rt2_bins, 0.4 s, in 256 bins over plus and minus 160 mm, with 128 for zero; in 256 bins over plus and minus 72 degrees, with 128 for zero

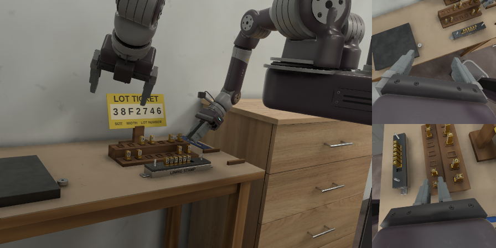R 486 -208 851, 29 65 -70, 91 -41 0, 22. L 393 297 1056, 53 -43 -73, -76 -63 -19, 94. Base. Camera -81 825 1147, 49 -85 -21, -85 -52 10

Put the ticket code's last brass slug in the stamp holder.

0 130 129 112 127 128 128 196 128 128 128 128 128 128 0 128 128 128
